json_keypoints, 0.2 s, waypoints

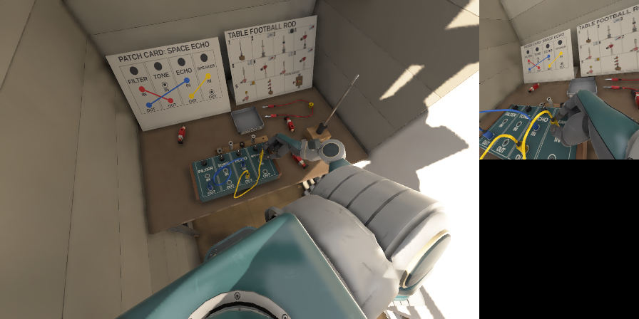R 328 -265 838, 19 79 -59, 98 -21 4, 2, tips 17 35 124, 17 57 126, 6 45 63, -10 43 56, -22 42 51. Head -30 63. Camera 105 -36 1397, 39 -22 -89, -50 -87 0
{"arm": {"points": [305.6, -359.0, 908.2, 317.5, -262.3, 837.3, 338.5, -266.7, 838.1], "thumb": [16.7, 34.5, 124.1], "index": [16.6, 57.1, 126.3], "middle": [6.5, 44.9, 62.5], "ring": [-10.0, 43.1, 55.9], "little": [-21.8, 41.6, 50.7]}, "head": [-0.522, 1.098]}

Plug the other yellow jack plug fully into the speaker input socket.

{"arm": {"points": [305.9, -359.0, 900.0, 318.5, -262.4, 829.3, 338.0, -266.5, 830.0], "thumb": [18.3, 50.5, 118.3], "index": [18.8, 40.9, 120.2], "middle": [6.5, 44.9, 62.4], "ring": [-10.2, 43.3, 55.7], "little": [-21.4, 41.5, 50.7]}}
